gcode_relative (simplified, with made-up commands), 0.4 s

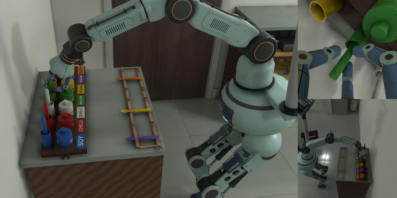R 757 -30 104, 49 -21 -84, -8 95 -29, 21, tips 0 -20 146, 16 9 146, -15 9 145. Base. Camera 613 1049 776, -18 -80 -57, -98 19 4

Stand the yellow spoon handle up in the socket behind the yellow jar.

G91 G1 X0.0 Y0.0 Z0.0 A0.0 B0.0 C0.0 S28.5
